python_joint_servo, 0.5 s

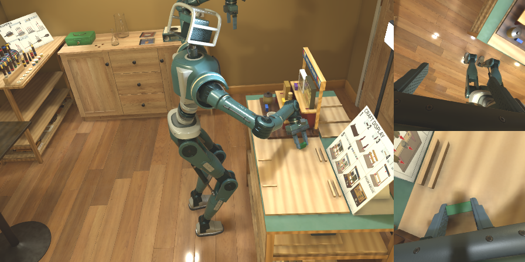R joints 65 55 -81 99 -132 95 119, 480 -381 851, 14 -48 -87, -96 -27 0, 41. L joints -2 133 31 96 138 -106 27, 332 334 1273, 0 0 -100, 0 -100 0, 110. Torso joints 391. Base. Camera -252 -1645 2014, 12 80 -59, 97 -21 -9
right.servo_j([1.127, 0.964, -1.412, 1.729, -2.309, 1.661, 2.080])
right.gripper.move(0.041)
left.servo_j([-0.028, 2.313, 0.549, 1.683, 2.407, -1.856, 0.469])
left.gripper.move(0.110)
torso.move(0.391)
base.move(0.000, 0.000, 0.000)

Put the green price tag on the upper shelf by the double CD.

right.servo_j([1.264, 1.014, -1.330, 1.903, -2.216, 1.807, 1.933])
right.gripper.move(0.036)
